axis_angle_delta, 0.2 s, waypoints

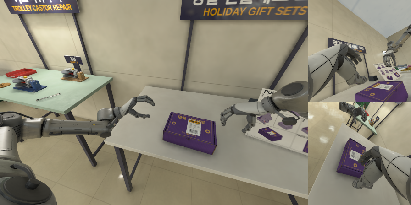R 639 -146 1000, 7 1 -100, 24 97 2, 64, tips 12 11 134, 25 91 135, 7 91 135, -12 92 132. L 583 250 1015, 38 -86 -35, -44 17 -88, 53, tips 13 -16 134, 25 -85 136, 6 -86 136, -12 -86 131. Base. Head 23 34. Camera 137 36 1403, 76 32 -57, 39 -92 0

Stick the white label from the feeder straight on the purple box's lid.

right position: -0.9 -1.9 0.7; rotation: 0.15 -0.12 -0.98 1.2; gripper: 6.4; thumb: 0.0 0.0 0.0; index: 0.0 -0.1 0.0; middle: 0.0 -0.1 0.0; ring: 0.0 0.0 0.0
left position: 0.0 -0.1 0.0; gripper: 5.3; thumb: 0.0 0.0 0.0; index: 0.0 0.0 0.0; middle: 0.0 0.0 0.0; ring: 0.0 0.0 0.0
base: 0.0 0.0 0.0
